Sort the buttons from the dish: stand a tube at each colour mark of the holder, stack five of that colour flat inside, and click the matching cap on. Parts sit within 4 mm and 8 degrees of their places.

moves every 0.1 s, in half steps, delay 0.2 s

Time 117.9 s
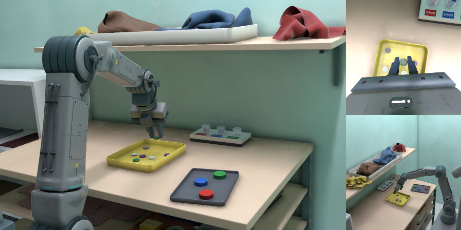C514 R489599572517587547594500466022e449526467

R606494535502514498500
R608498533502514500500
R608500533500514500500
R608502535500514500500
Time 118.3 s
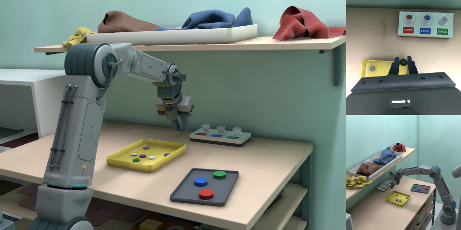C514 R511598579522587545590500457022e458532478

R606504535500514498500
R608506533502514498500
R606508535502514498500
R604510534500514500500
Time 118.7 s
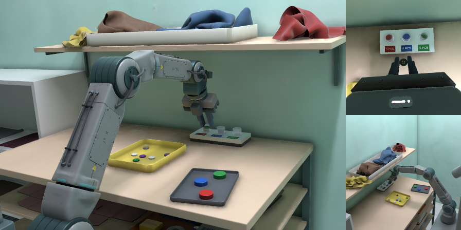C514 R533598585526587542586500448022e470543490

R586514529500512500500
R563514521502510500500
R533510510
R513510504
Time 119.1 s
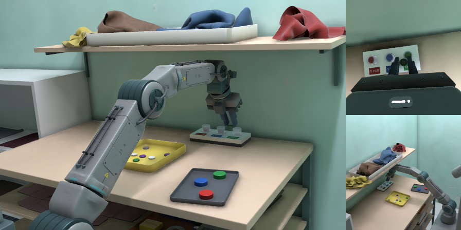C514 R552601591529587540581500441022e482560500

R500506500500500498500
hold
hold
hold
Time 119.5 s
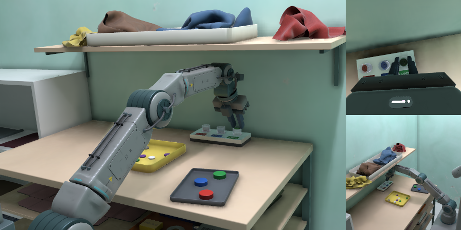C514 R555603592530587540580500440022e482562500

R502500502
hold
hold
hold
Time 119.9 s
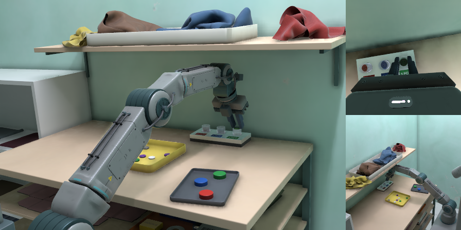C514 R554603592530587540580500440022e482562501

R500500500500500500506
hold
hold
hold
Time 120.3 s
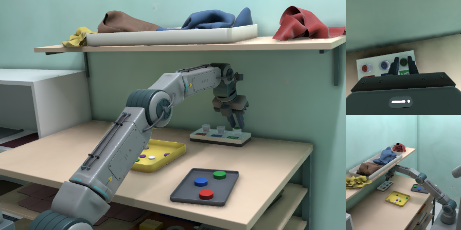C514 R555603592530587540580500440028e482562501

R485478493500498500500
R466460486500494500500
R435458475500490500500
R412476467500488500500
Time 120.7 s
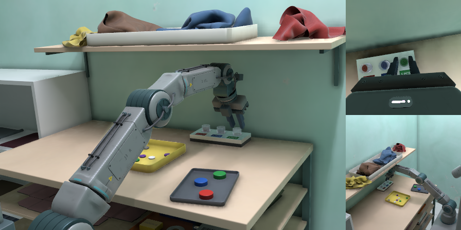C514 R553600592530587540580500440028e480558499

R393490459500486500500
R388498454500484500500
R391508453498484502500
R388512454498484502500
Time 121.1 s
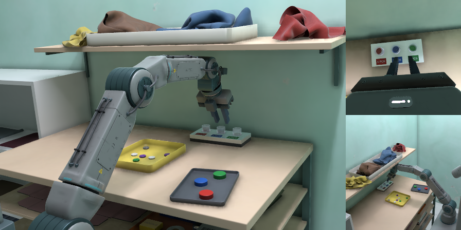C514 R535596585527586543585500448028e467540486

R388516454498484500500
R388516454500484500500
R388516454500484502500
R390516455500484502500
